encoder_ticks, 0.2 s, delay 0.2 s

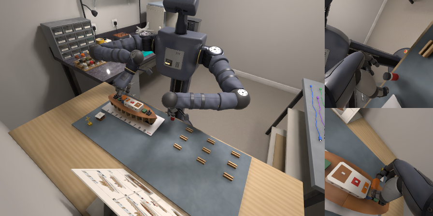R joints 83 38 -77 128 -129 109 -98, 468 -136 152, 1 -17 -98, 100 -10 2, 17, tips 15 24 125, 15 67 125, 6 45 63, -10 42 57, -22 41 51. L joints 79 39 -86 103 123 -104 -135, 363 134 78, -16 -31 -94, 95 -30 -6, 41, tips 15 -8 124, 15 -85 126, 6 -44 74, -10 -40 66, -21 -39 60. Torso joints 620. Base. Camera 963 327 671, -67 -30 -67, -45 89 6
2990,2478,1168,3508,578,3289,931,17,15,24,125,15,67,125,6,45,63,-10,42,57,-22,41,51,2947,2491,1065,3218,3451,869,512,41,15,-8,124,15,-85,126,6,-44,74,-10,-40,66,-21,-39,60,620,0,0,2048

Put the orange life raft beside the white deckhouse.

3021,2443,1119,3523,601,3303,1006,2,16,39,121,17,52,121,6,44,64,-10,42,57,-21,41,51,2942,2492,1063,3218,3445,873,509,41,15,-9,124,15,-85,126,6,-44,73,-10,-41,65,-21,-39,59,625,0,0,2048
